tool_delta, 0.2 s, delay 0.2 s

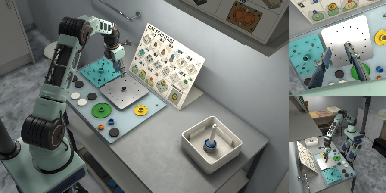R -139 1079 1227, 11 99 8, 62 0 -78, 46. Base. Camera 1205, -1 72 69, 100 1 0

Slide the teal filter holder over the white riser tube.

R483402518501503499500 B500500500
